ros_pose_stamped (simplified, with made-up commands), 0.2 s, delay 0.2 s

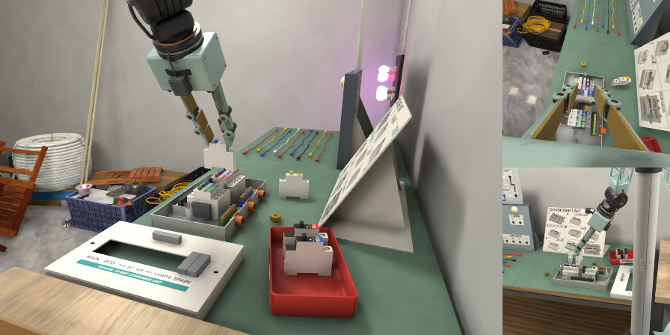R 605 589 1038, 1 57 -82, 100 0 1, 44. Base. Camera 937 -92 1202, -32 89 -31, 94 34 0
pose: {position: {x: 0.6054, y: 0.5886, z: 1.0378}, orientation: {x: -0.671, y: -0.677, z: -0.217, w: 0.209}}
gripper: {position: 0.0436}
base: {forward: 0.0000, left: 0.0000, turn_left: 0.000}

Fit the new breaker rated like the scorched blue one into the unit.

pose: {position: {x: 0.6019, y: 0.5784, z: 1.0287}, orientation: {x: -0.674, y: -0.677, z: -0.209, w: 0.209}}
gripper: {position: 0.0345}
base: {forward: -0.0001, left: 0.0000, turn_left: 0.000}
